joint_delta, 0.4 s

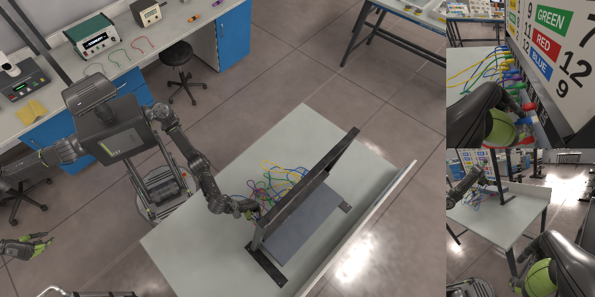R joints -44 82 55 90 -45 88 160, 333 -418 290, -34 54 -77, 85 53 0, 14, tips 15 26 124, 15 68 126, 7 43 74, -10 41 65, -22 39 60. L joints 48 10 -6 74 -34 -93 108, 654 400 205, 63 17 -76, 27 -96 0, 2, tips 15 -35 124, 16 -58 125, 7 -45 63, -10 -43 56, -22 -42 51. Torso joints 448. Base. Camera 856 199 1322, -47 18 -87, 45 89 -6

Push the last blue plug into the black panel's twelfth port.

R500500500500500500500501t500500500i500500500m500500500l500500500 L509498499479499510506498t502482494i503517493m500500500r500500500l500500500 B500500500
